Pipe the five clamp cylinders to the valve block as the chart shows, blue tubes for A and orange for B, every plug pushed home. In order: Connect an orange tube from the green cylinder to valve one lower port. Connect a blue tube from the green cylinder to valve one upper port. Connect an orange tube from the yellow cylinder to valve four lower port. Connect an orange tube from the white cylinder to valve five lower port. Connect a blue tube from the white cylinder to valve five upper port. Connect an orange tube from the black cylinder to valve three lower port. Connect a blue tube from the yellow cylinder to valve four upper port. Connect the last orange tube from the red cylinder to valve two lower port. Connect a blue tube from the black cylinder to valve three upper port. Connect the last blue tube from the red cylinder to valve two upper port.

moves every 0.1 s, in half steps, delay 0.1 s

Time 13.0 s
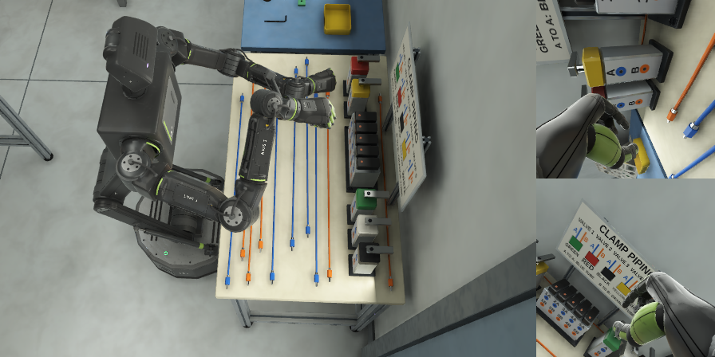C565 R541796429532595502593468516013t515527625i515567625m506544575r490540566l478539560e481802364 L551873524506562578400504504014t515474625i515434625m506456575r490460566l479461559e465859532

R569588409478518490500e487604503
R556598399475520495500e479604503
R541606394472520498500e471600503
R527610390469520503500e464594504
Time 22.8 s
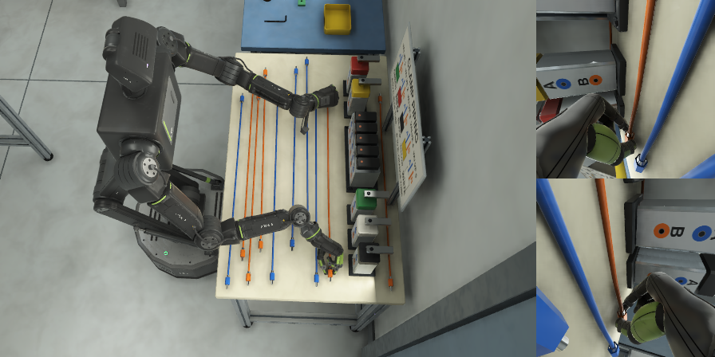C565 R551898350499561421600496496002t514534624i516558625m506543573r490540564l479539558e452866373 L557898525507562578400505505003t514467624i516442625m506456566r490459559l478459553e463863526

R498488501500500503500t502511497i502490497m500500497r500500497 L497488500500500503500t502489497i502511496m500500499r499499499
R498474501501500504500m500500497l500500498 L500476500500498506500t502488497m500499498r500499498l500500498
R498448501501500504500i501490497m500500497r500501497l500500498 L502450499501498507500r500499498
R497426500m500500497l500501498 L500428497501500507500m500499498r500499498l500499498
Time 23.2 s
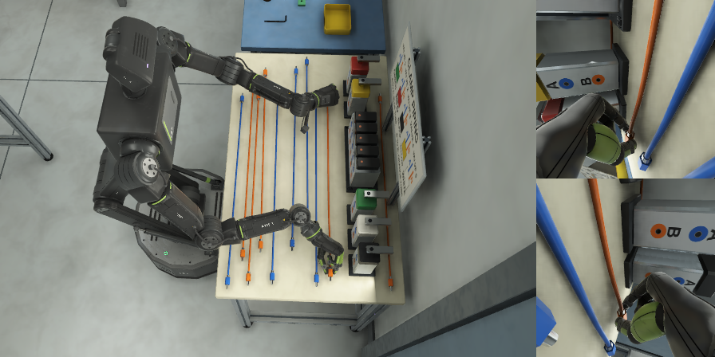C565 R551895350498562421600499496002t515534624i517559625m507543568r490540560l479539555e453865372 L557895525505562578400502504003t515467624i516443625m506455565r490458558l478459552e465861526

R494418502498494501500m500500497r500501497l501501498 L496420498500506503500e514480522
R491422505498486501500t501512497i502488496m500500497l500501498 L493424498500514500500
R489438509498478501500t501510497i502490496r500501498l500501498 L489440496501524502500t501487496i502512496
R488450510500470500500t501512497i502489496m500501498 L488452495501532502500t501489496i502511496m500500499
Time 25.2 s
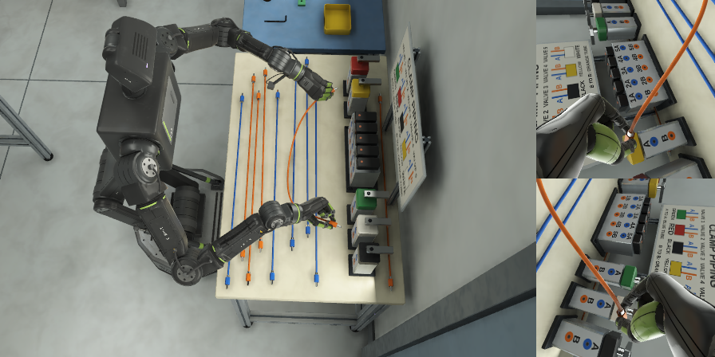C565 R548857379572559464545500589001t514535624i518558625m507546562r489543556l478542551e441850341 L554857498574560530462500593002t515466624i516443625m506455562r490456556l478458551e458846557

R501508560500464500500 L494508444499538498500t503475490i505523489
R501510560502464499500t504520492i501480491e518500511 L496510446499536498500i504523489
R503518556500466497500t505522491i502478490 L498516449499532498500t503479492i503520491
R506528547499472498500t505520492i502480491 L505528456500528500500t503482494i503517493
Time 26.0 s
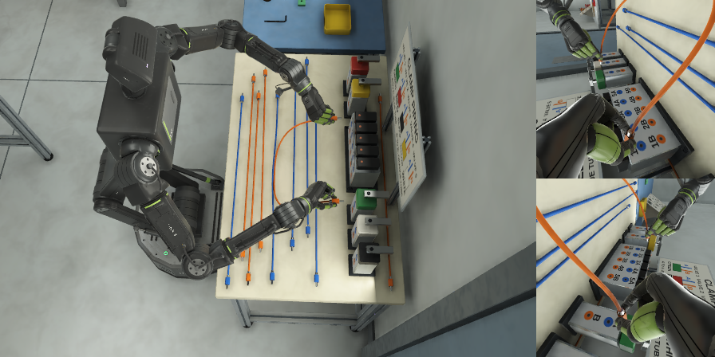C565 R553869400581559496505500600002t515534624i516558625m507546562r490543556l478542551e448850346 L556869478581559497504499600002t515466624i516443625m506455562r490456556l478458551e464845553

R520550499 L518552500t502487496i502512495
R511532498t502512496i502489496 L510532499t502489497i502511496
R503514500t502511497i502490497 L503514500
hold
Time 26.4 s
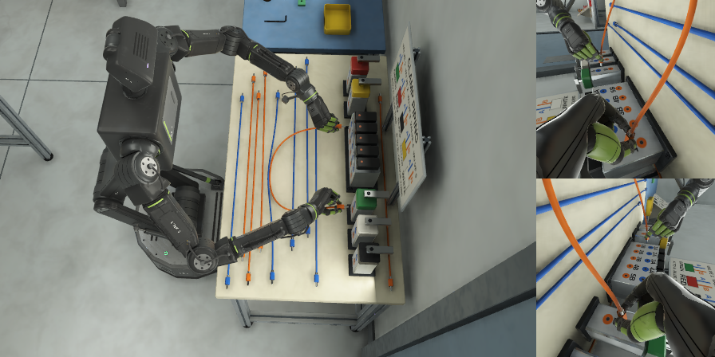C565 R558880400581559497504500600003t515534624i516558625m507546562r490543555l478542551e450854351 L561881478581559497504500600003t515466624i517443625m506455562r490456556l478458551e465848548

hold
hold
hold
hold
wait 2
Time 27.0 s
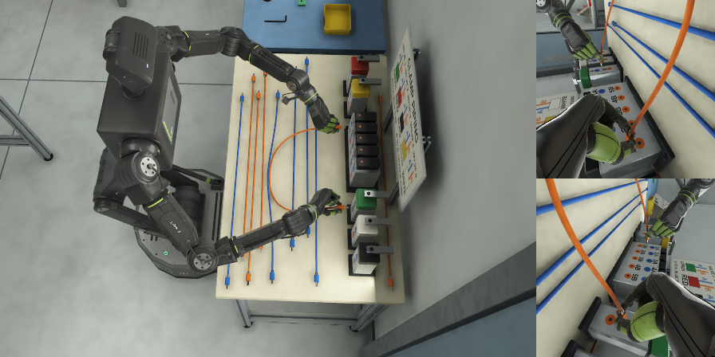C565 R558881400581559497504500600003t515534624i516558625m507546562r490543555l478542551e450854351 L561881478581559497504500600003t515467624i517443625m506455562r490456556l478458551e465848548

hold
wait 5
L498498501
R500504500500502503500 L503502500500498503500
R504510502500502506500 L507508499500498506500
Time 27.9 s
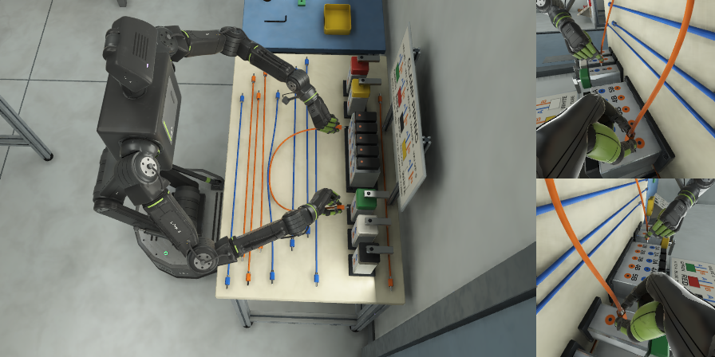C565 R558881400580559496505500600003t515534624i516558625m507546562r490543555l478542551e450854352 L562881478580560497504500600003t515467624i517443625m506455562r490456556l478458551e465848548

R508518503501502510500 L510514497499496508500
R511522504500502513500 L513518497502496511500
R510520502501502510500 L511516498501496510500
R505512503501502507500 L507510499499496508500
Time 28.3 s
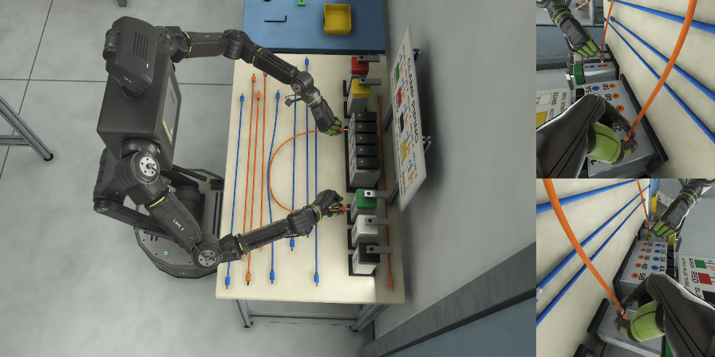C565 R560886401576565496506500600003t515534624i516558625m507546562r490543555l478542551e453854354 L564885477576565499502499600003t515467624i517443625m506455562r490456556l478458551e468848545

R501504502 L502504499
hold
hold
hold
hold
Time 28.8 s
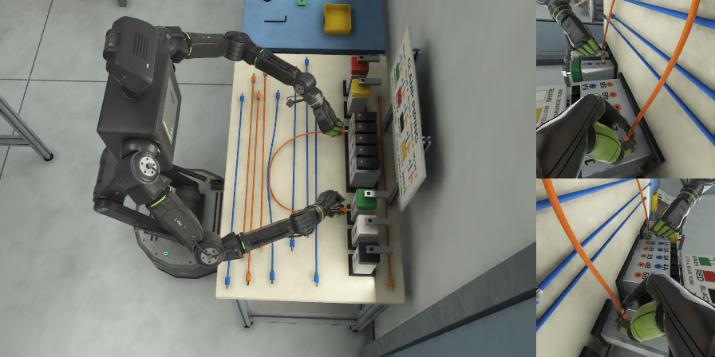C565 R561887401574567495506500600003t515534624i516558625m507546562r490543555l478542551e455853356 L565886477574567500500500600003t515467624i517443625m506455562r490456556l478458551e469848543

R497498500t500511496 Lt502488496i500510496
hold
hold
hold
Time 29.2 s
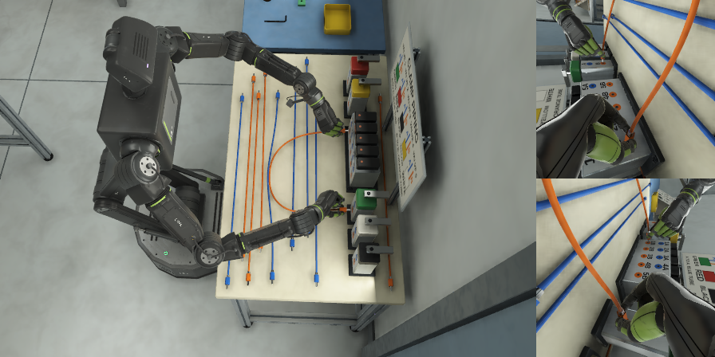C565 R561887401574567495506500600003t514535624i516558625m507546562r490543555l478542551e455854356 L565886477574567500500500600003t515466624i516442625m506455562r490456556l478458551e469848543

R498498501500500503500 L498500501
R501498502 L501502502
R507498502500500503500t502510497i501490496 L507500502
R510498502 L508496501
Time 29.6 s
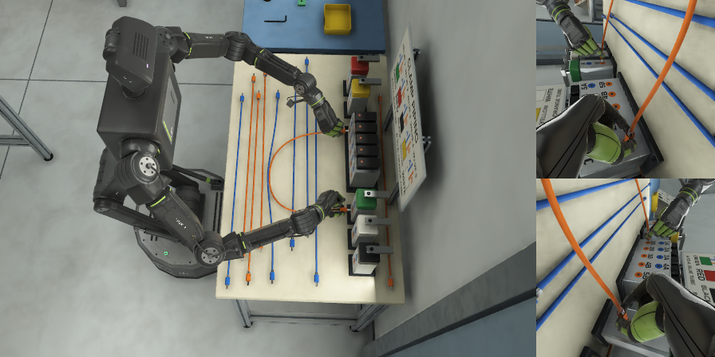C565 R562888401573568495506500600002t514535624i516558625m507546562r490543555l478542551e455853356 L566887477574567500500500600003t515466624i516442625m506455562r490456556l478458551e469848543

R506498500 L506496500
hold
Lt501486496i502513496
Lt502484494i503516494
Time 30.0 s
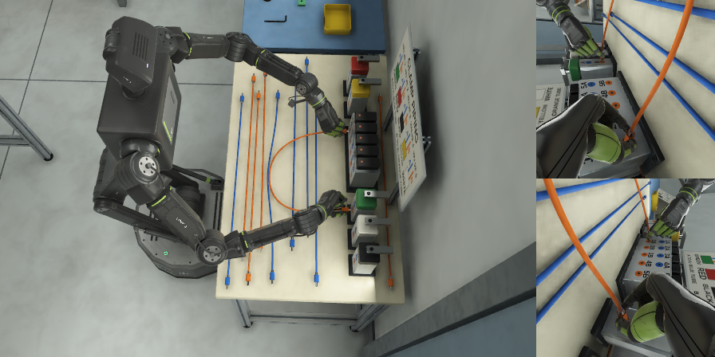C565 R563888401573568495506500600003t514534624i516558625m507546562r490543555l478542551e457853357 L567887477574567500500500600002t516466624i516442625m506455562r490456556l478458551e470847542

Lt502481493i503518493
Lt502480493i503520492
Lt503479492i504522491
Lt503476490i505524489
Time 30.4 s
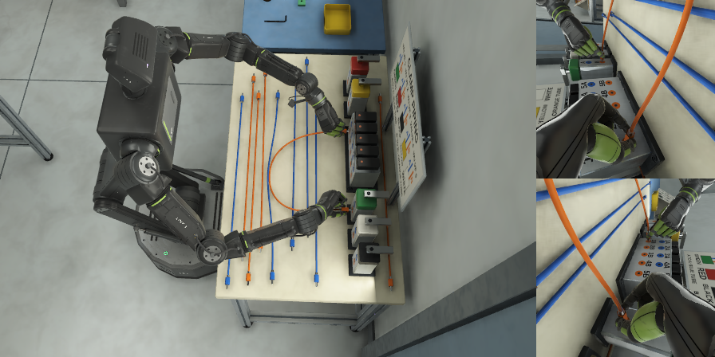C565 R563888401573568495506500600003t514534624i516558625m507546562r490543555l478542551e457853357 L567887477574567500500500600002t515465624i516443625m506455562r490456556l478458551e470847542

hold
hold
R503496500t502513496i502487496 L504496502t504470486i506529485
R507496499t502514495i502487495 L510496502t504469485i506530484
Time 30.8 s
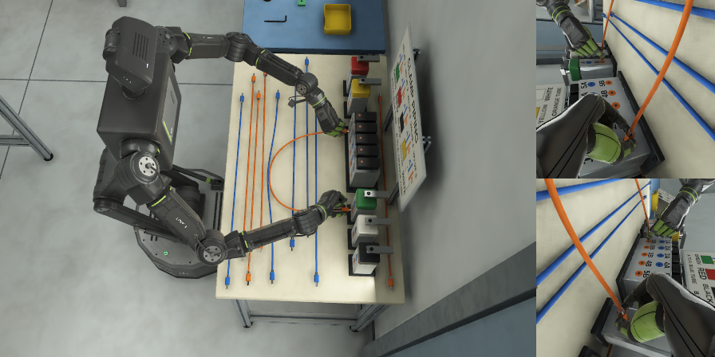C565 R563888401573568495506500600003t514534624i516558625m507546562r490543555l478542551e457853357 L567887477574567500500500600001t515465624i516443625m506455562r490456556l478458551e470847542

R513498500i502486495 L515496503
R517498498t503518494i503483494 L520496504i506531483
R519498497t503521492i504480492 L518496503
R516498497t502524491i504477490 L520496504
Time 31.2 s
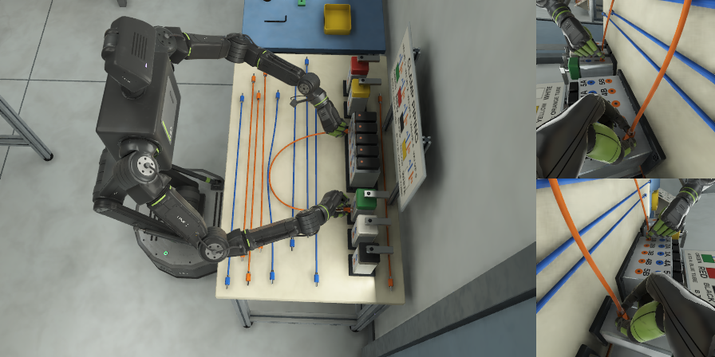C565 R565888401573569496506500600002t516535624i516558625m507546562r490543555l478542551e459852359 L569887477574568500501500600001t516465624i517443625m506455562r490456556l478458551e471847540

R517498496t502527488i503474487 L522496507
R517502496t501529487i500471485 L525496508
R520500496t502530486i503470484 L525498508
Rt503530486 L519498507500498497500
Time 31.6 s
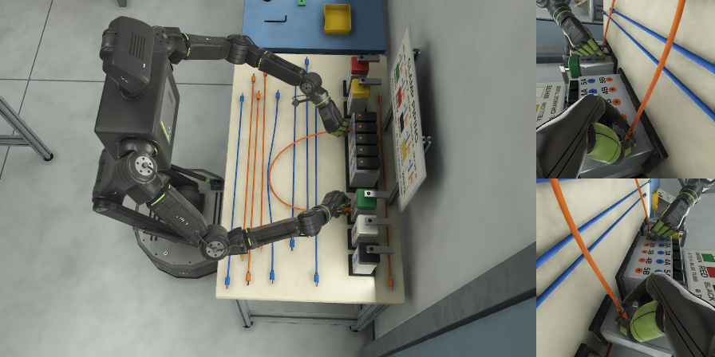C565 R566888401572569496506500600001t516536624i517558625m507546562r490543555l478542551e460851360 L570887477574568499501500600001t517465624i517443625m506455562r490456556l478458551e472847538

hold
hold
L516498507
R506498498 L511498507
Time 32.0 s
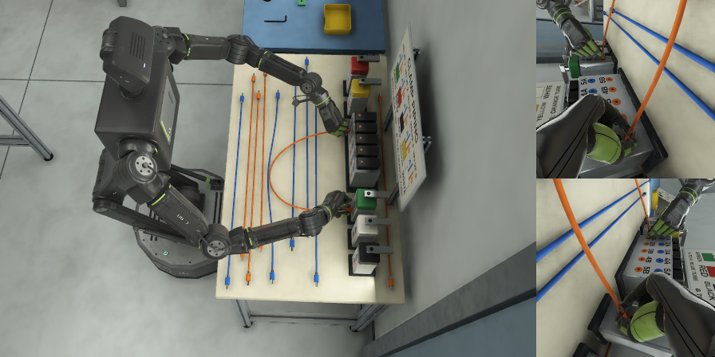C565 R567888401573569496506500600001t516536624i517558625m507546562r490543555l478542551e461851361 L570887477574568499501500600001t517465624i517443625m506455562r490456556l478458551e472847538

R500498500 L504498505
R497498500 L497498503
R493498501 L493498501
R491498502 L491498502
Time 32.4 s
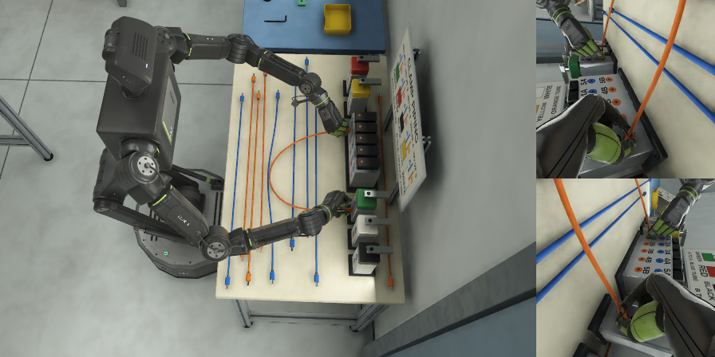C565 R566888401573568496506500600001t515536624i517558625m507546562r490543555l478542551e460852360 L570887477574567500500500600001t516465624i517443625m506455562r490456556l478458551e472847539

L491498502
R493496501t504524490i504476489 Lt503476490i504524489
Rt503516495i502484494l500500499 Lt504475489i504525488
Rt504517494i503483493 Lt504472488i505528486
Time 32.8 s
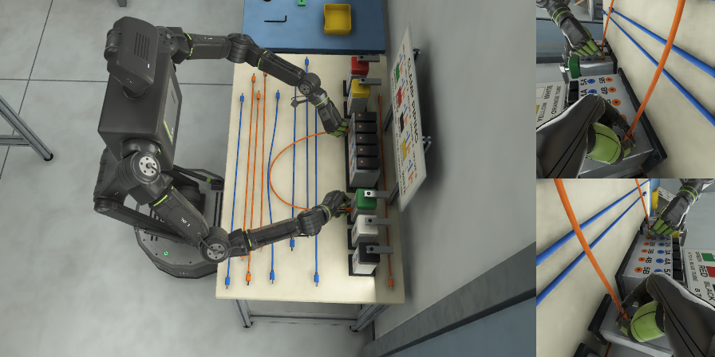C565 R566888401573568495506500600001t514535624i516558625m507546562r490543555l478542551e459852359 L569887477574567500500500600001t515465624i516443625m506455562r490456556l478458551e471847540

Rt504521492i504480491 Lt505469485i506531483
Rt503517494i503483494 Lt504476490i504524488
R491498502t500506499i498494498 L492498499t501492497i501509497
R490498503t500498500i495501500 L490496501t500501500i500499500
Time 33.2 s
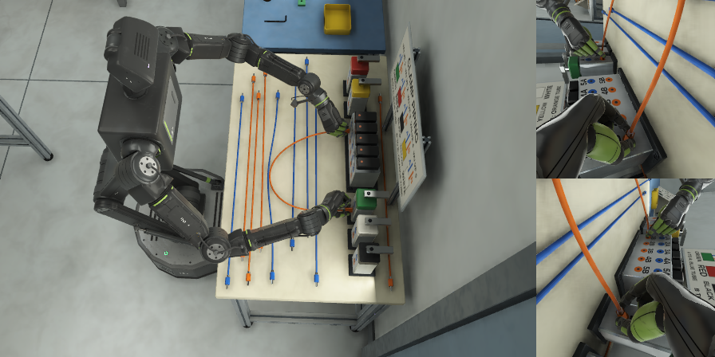C565 R566888400573568495507500600002t513535624i518559626m507546562r490543555l478542550e459852359 L569887477575567500500500600002t514465624i516442625m506455562r490456556l478458551e471847540

R490498503t501496500i498503500 L489496502t500503500i500497500
R491496502t502495500i499505500 L490496501t501504500i500495500
R491488502t502493500i499508499m500499505r500497503l500499503 L492488499t501507500i500493500m500501505r500502504l501502503
R490478501t501495500i499505500m500498507r500498506l501497504 L490478501i499494500m500501504r500503506l501503505
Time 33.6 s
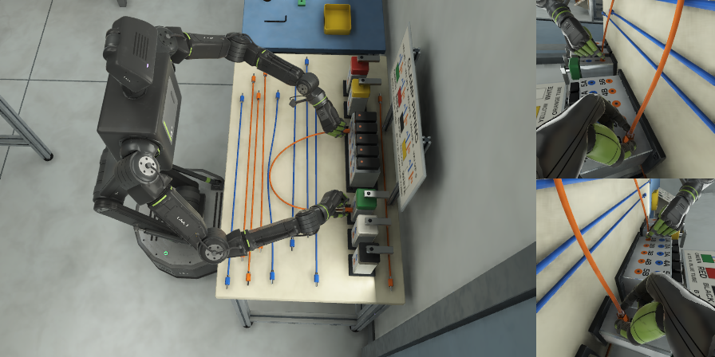C565 R564887401573568495506500600010t515529624i516564625m507545563r490542556l478542551e458852358 L568886477574567500500500600009t515470624i516437625m506455563r490457556l478458551e470847541

R482462500500502500500m500499508r500499504l501499505 L481462506500498500500t500503501m500501507r500501504l500501503
R469446500500506500500m499500504r500500506l501499503 L469448513500492500500m500500504r500501505l500501505
R456436498500516497500m499501503 L457440529502484499500m500499504r500501505
R449436499500524497500m500500502r500499505l500500502 L450438546500476497500i500501500m500499503l501501504
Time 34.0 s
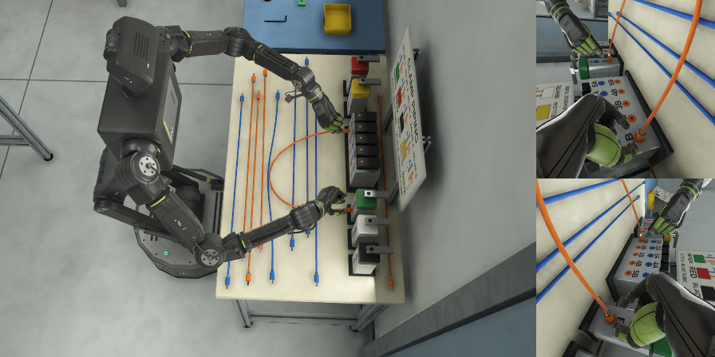C565 R560879401573568492510500599014t515526624i515567626m506544570r490541562l478540555e456851354 L563878480574567503496500600014t515473625i515433625m506456570r490459563l478461557e468846546

R448438497499532498500t500501500m500500502r500500502 L449440560500468497500m500500502
R451444498500536500500m500500502r500500502 L454446566500464500500m500500502r500500501
R459458495500538497500m500500502l501500502 L463462571500462500500
R469476492500538497500 L470480573502460499500m500500502
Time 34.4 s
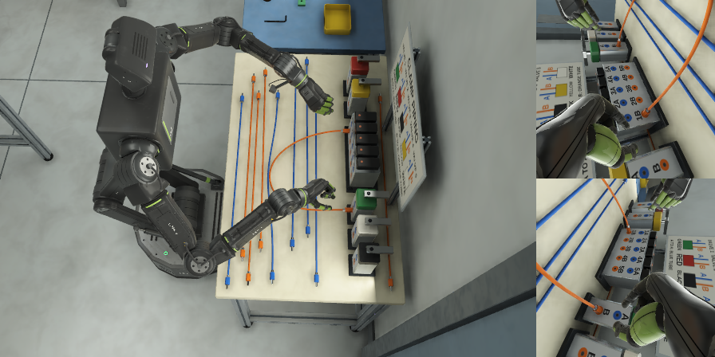C565 R549866399570567474534501594013t515527624i515567626m506544573r490540566l478540557e449851348 L553866494573566521472500596014t515473625i515433625m507456572r490460566l479461559e460845557

R477492491499538498500 L477494575502460499500
R481500490499538498500l500500501 L483502575500462497500m500501501
R484506490499538498500 L483506575502462499500
R485508492497538497500 L484506577502462499500
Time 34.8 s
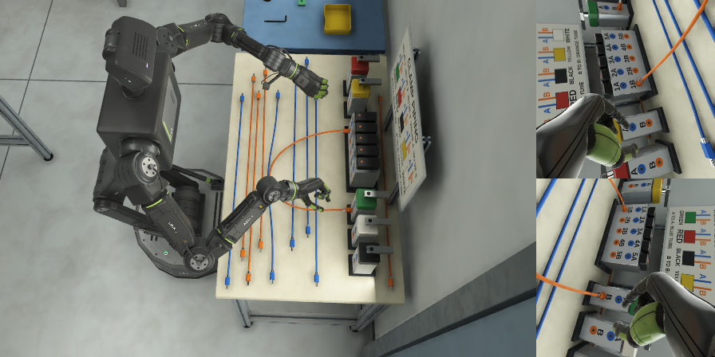C565 R544865396561566455559500581013t515527624i515567626m506544574r490540566l478540559e447857352 L548865511564565541446500584013t515473625i515433625m507456574r490460566l479461559e452846562

R485506492497538497500 L484506574503462497500
R484506490499538498500 L484506574503462497500
R484506490497538497500 L486506575502462499500
R484506490497538497500 L486504575502462499500
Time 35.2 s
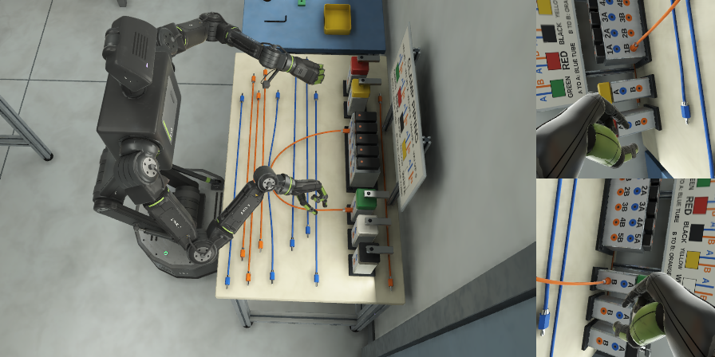C565 R540867393546564439580500560013t515527624i515567626m506544574r490540566l478540559e447863360 L545867528551563558424501565013t515473625i515433625m507457574r490460566l479461559e446848564

R484506490499538498500 L484506577502462499500
R484506487499538498500 L484506577503462497500
R485506486497538497500 L486504575503462497500
R487508488497538497500 L487506574502462499500
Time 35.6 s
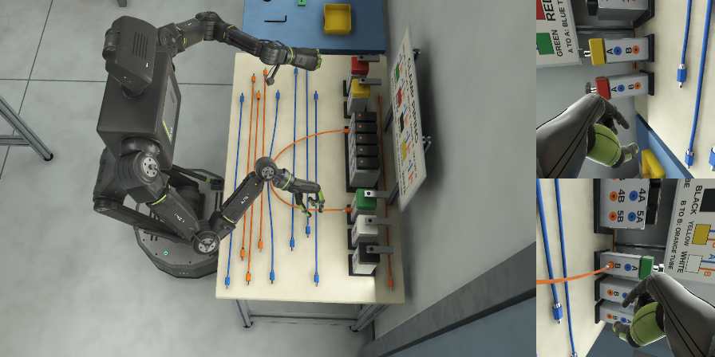C565 R536868391528563428594499535013t515527624i515567626m506544574r490540566l478540559e449867369 L541869546533562571409501541013t515473625i515433625m507457574r490460566l479461559e443848566

R487514488499536498500 L489512570500462497500
R488526489499534498500 L488524560500464497500
R492548491499530498500 L491546539502468499500
R496566495499526498500 L496564520503474497500
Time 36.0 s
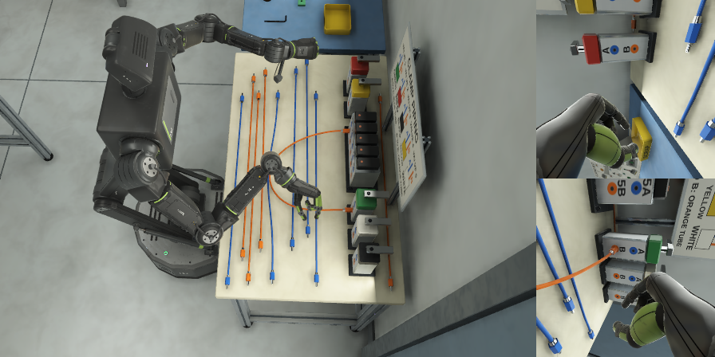C565 R533873388509562422600497509013t515527624i515567626m506544574r490540566l478540559e450868377 L538873561513562577401503515013t515473625i515433625m507457574r490460566l479461559e442850565

R497560497499520498500 L498558504502482499500
R499542498499512498500 L499540498502488499500e510514481
R499520498 L499518498e506504492
R497506500
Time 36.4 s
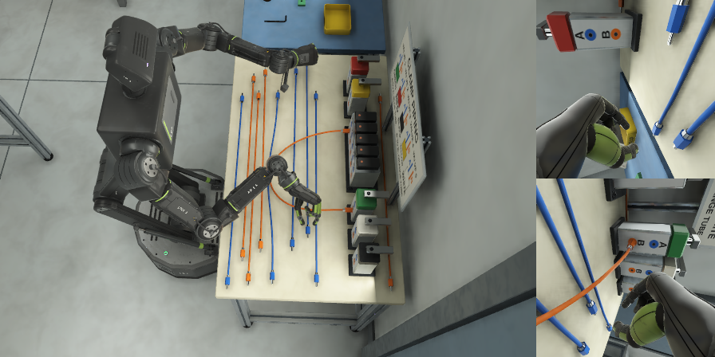C565 R533885388499561421600497496013t515527624i515567626m506544574r490540566l478540559e449871383 L538885563504562579400503502013t515473625i515433625m507457574r490460566l479461559e443855559

hold
hold
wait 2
R499498496
R500498494 L499496496
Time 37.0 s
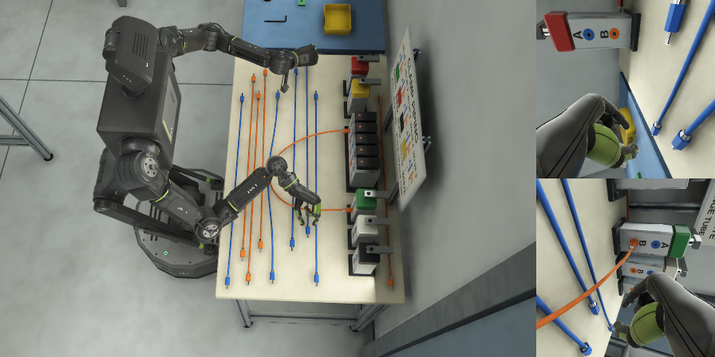C565 R533885388499561421600496497013t515527624i515567626m506544574r490540566l478540559e449871382 L538885563504562579400503502013t515473625i515433625m507457574r490460566l479461559e443856559

hold
hold
hold
R496512511t500504501i500494500 L499508493t500495499i500504499
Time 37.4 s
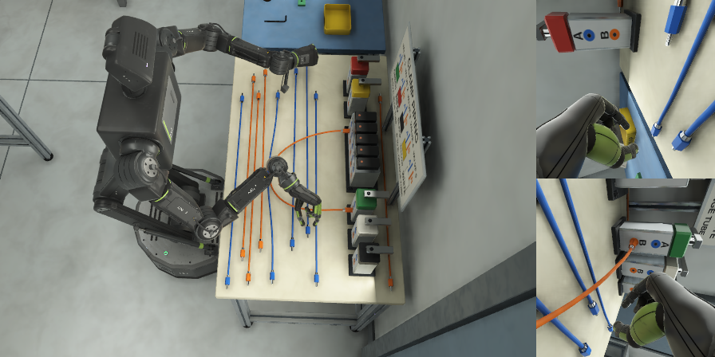C565 R533885388499561421600496497013t515527624i515567626m506544574r490540566l478540559e449871382 L538885562504562579400503502013t515473625i515433625m507457574r490460566l479461559e443856559

R495526522503498500500 L500524484t502484496i502514496m500500498r500500498l500499498
R495542525t500505500 L500540482500498500500t501493499i501506499m499500500r499500500l500499500
R495550522t500505499i501495499 L500548482t501485495i502513496m500500498r500500498l500500498
R496546514t500502500i500499500 L500542487t499500500i499499501m500500501r500500501l500500501
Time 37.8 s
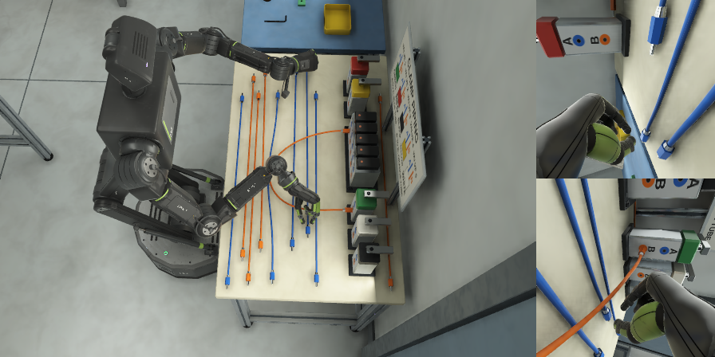C565 R533892392500562421600497497006t515532625i515561626m506544574r490540566l478540559e448872385 L538892560503562579400503501000t516463623i517443623m506457573r490460565l479460559e444858556

R497534503t500495500i500506500 L498530494t499508502i498493502
R499518496t500490500i499511500 L497516500m500500502
R500506494i500510500 L497508500t500509502
R501502492t501493500i500508500 Lt500503501
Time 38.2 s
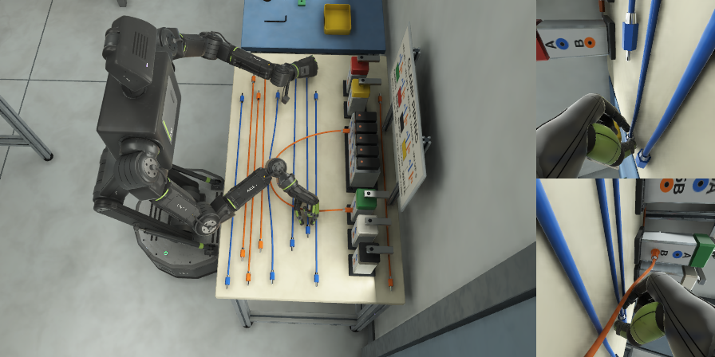C565 R533898393500562421600496497012t514528624i515567625m506544574r490540566l478540559e447873387 L538898559503562579400503501006t515468624i515438625m506457574r490460566l478461559e444860554

R501500489
R500500482t502496500i499503499 Lt501501500
R500500476
R499500474t503498501i499501500e500496479 Lt502501500
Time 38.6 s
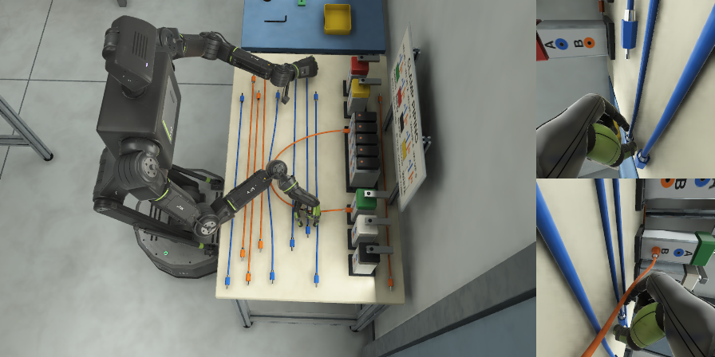C565 R533898391500562421600497498020t513523624i515572625m506544574r490540566l478540559e447873386 L538898559503562579400503501008t514470624i515437625m506456574r490460566l478461559e444861554

R499500480i499500501
R498500489t504500501i500499501
Ri500498500 Lt502501501
Rt504501500i500497500
R498502494
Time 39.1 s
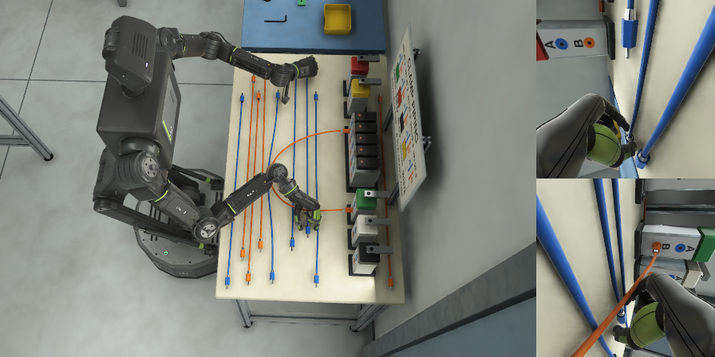C565 R534898388500562421600497497021t514522625i515572625m506544574r490540566l478540559e447872383 L538898559503562579400503501008t514470624i515437625m506456574r490460566l478461559e444861554

Rt504502500i500498500 Lt501495500i500503500
R499500496t505502500 Lt501494500
R500498494 L499496498t501494500i501504501
Rt505503500 Lt501494499i500504500
Rt505503500 Lt501494500i501505500
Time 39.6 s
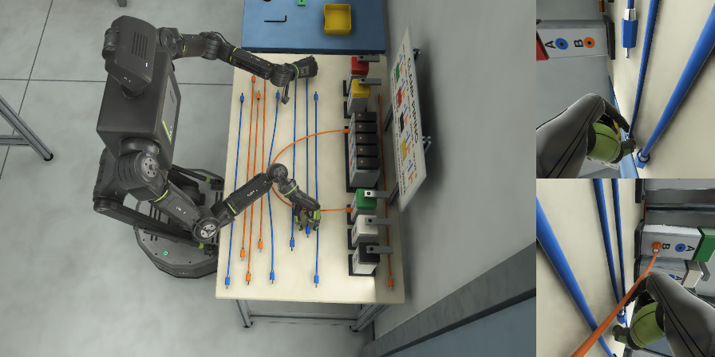C565 R534898388500562421600497497020t514522625i515570626m506544574r490540566l478540559e447872383 L538898559503562579400503501002t514465625i516440625m506457574r490460566l478461559e444861554

Lt500498500i500505500
Rt505503500 L499496498501500502500t501496498i501505498m500500499
Rt505504500 L500494500502500514500t501492496i501509496m500500497r500500498l501500498
L503490497501500528500t502487495i502511495r500500497
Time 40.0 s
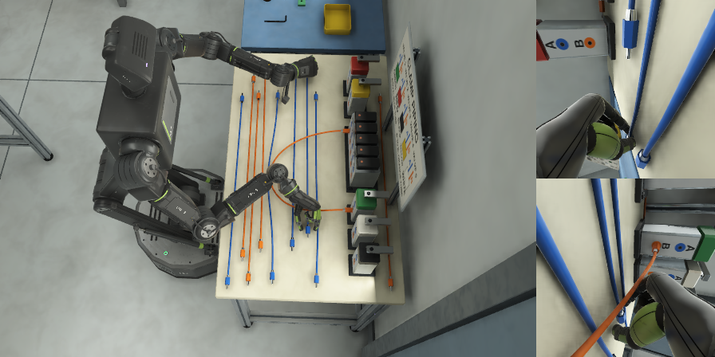C565 R534898388500562421600497497019t515523625i515570626m506544574r490540566l478540559e447872383 L538898559502561579400501501000t515464625i516443626m506456574r490460566l478461559e445860553

L503490497501500536500t501486496i502513496m500500497l501500497
Rt504503499 L503490497500500537500m500500497r500500497
L503492497500498537500m500500497r500500497l500500498
L503492497501498536500m500500497r500500497l500500498
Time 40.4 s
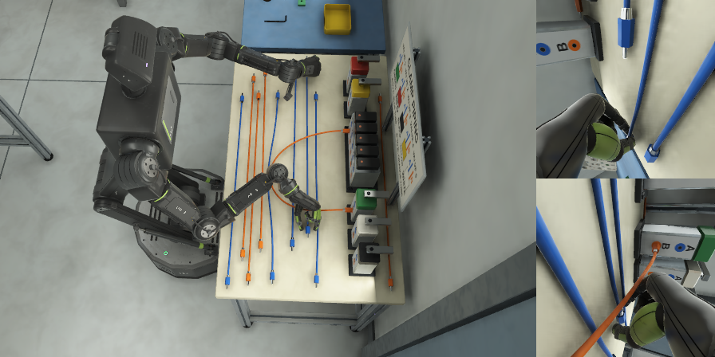C565 R534898388500562421600497497018t515524625i515570626m506544574r490540566l478540559e447872383 L539897559488560579402479502000t515463624i516443626m507456570r490460563l479460556e451858551

L502492499500500534500
L502492499500500531500m500500497r500499497l500499498
Rt504502500 L500494497500500521500
Lm500500497r500499497l500499498
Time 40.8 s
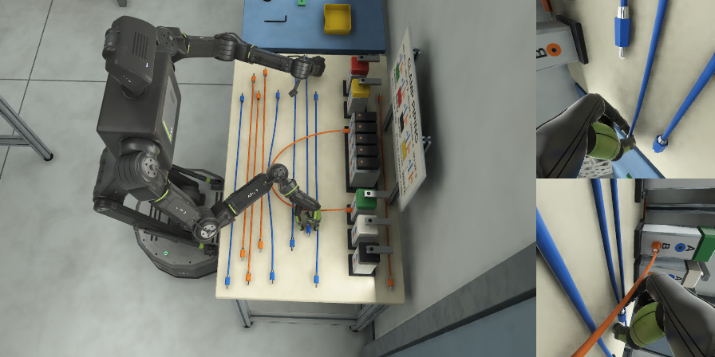C565 R534898388500562421600497497017t515525624i515570626m506544574r490540566l478540559e447872383 L539896558472554579412452501000t515463625i516444626m507456567r490459559l479460554e461854545

Rt504501500
Lm500499498r500499498l500499498
hold
Rt502505500i500494500 Lt501486495i502514495m500499498r499499499
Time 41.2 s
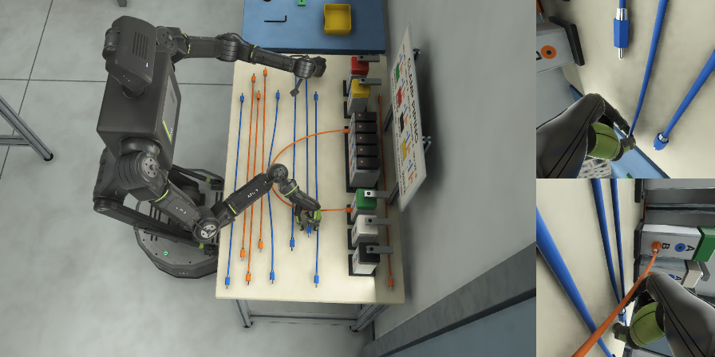C565 R534898388500562421600497497017t515525624i515570626m506544574r490540566l478540559e447872383 L539895558471554579413451501000t515463625i516444626m507455564r490458556l478459551e461854545

R499500498500500497500t500504500 Lt502485495r499498500
R502500499t500504500i500494500
R500500497500500497500t501504500i501494500 Lr500499500
Rt501504500i501494500
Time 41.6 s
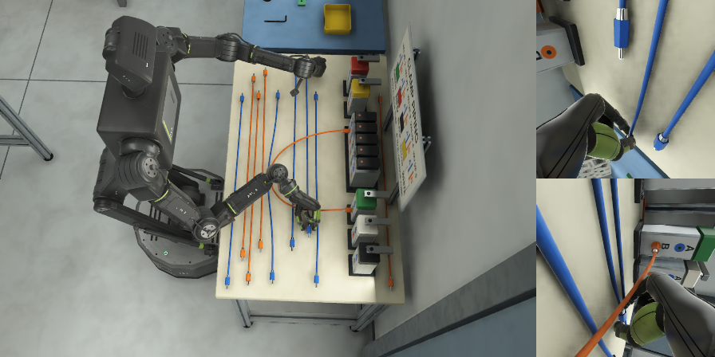C565 R534898388501562421600496497012t514528624i515565626m506544574r490540566l478540559e447872383 L539895558471554579413451501000t515462625i516444626m507455563r490457556l478458551e461854545

Rt501504500i501494500
R499498498t501504500i500494500
Rt501504500i500494500
Rt501501500i500497499
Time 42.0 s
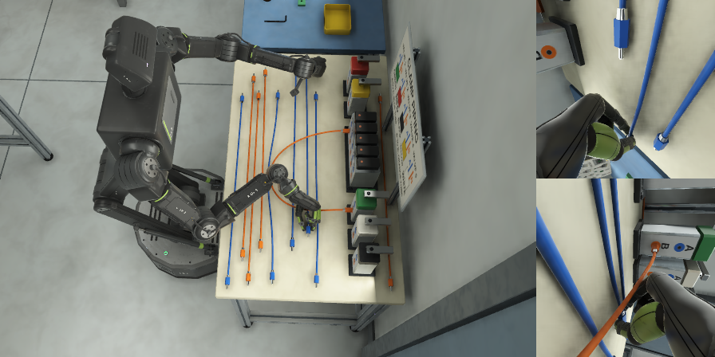C565 R534898388501562421600495497005t514531624i516558626m506544574r490540566l478540559e447872383 L539895558471554579413451501000t515462625i516444626m507455562r490457556l478458551e461854545

Rt501507498i501491497r500500499 L499498498t501491497i501508497m500500502r500501502l500501501
Rt502513496i502487495m500500497r500500497l501500498 L499500498t501502499i500498499m500501506r500501503l501502505
Rt502510498i502490497 L499502498500500497500t500510500i499491500m500503508r500502508
Rt501508499i501492498m500500497r500500497l501500497 L496500498501500492500t500511500i499490500m499501508r500502507l501501507
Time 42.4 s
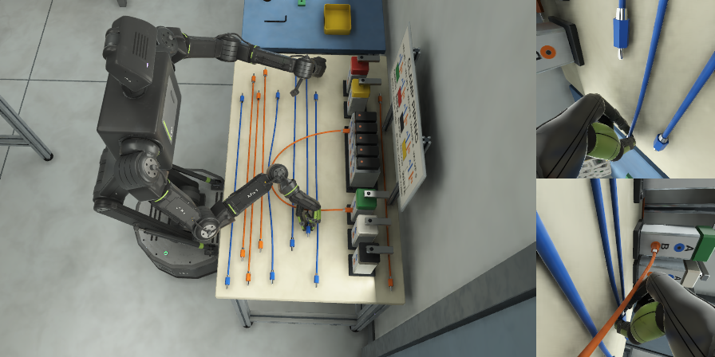C565 R534898388501562421600495497003t514532624i516556626m506544573r490540565l478540559e447872383 L539896558471554579413451501000t515463624i516443626m507455565r490458558l478460552e461854545

Rm500500497r500500497 L494498500500500479500
Rm500500497l500500498 L494498500500500469500m500500502r500500502
Rt502509498i502491497m500500497r500501497l500500498 L494498505500500466500t500501500i500499500m500500502r500500502l500500501
L494498508500500463500r500500501
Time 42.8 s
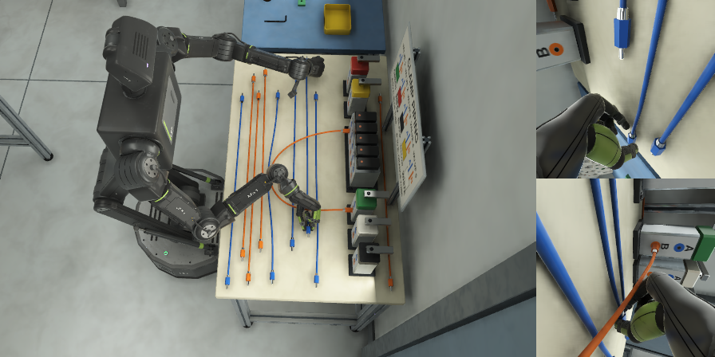C565 R534898388501562421600495497003t514532625i516556626m506544569r490540561l479540555e447872383 L539896559480558579406467501014t515474624i515433626m506457573r490459565l479461559e454857550

L495500512500500466500e461506528
L495502512501502467500t500499500
L495502512500502469500
L495502510498500473500t500495500i500506500
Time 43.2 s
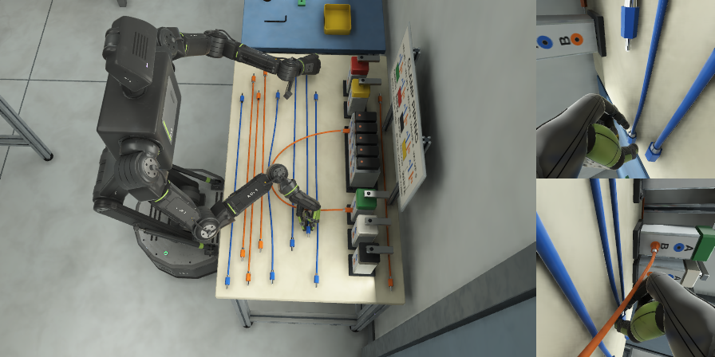C565 R534898388501562421600495497003t514532625i517556626m506544567r490541560l479540554e447873383 L539897561494561579401489501014t515474624i515433626m506457574r490460566l479461560e448858554

L497500505500500482500t500495500
L498500501t500495500i500506500
L497500500500500497500t500495500i501506500
Lt500496500i501506500
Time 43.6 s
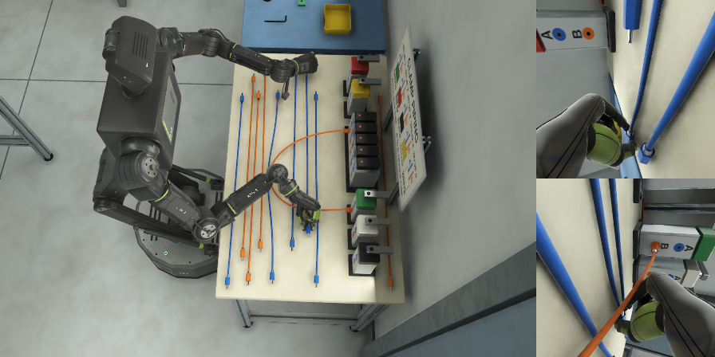C565 R534898388501562421600495497003t514532625i517556626m506544567r490541560l479540554e447872383 L539898563503562579400503502006t515469624i515439626m506457574r490460566l479461560e443859556

Rt502510497i501490497m500500499r500501499l500501499 Lt500495500
Rt502509497m500500498 Lt501496499i501506498
Rm500500499 Lt501491497i501510496m500500497r500500497l500500498
Lt501487495i502514494l501500497
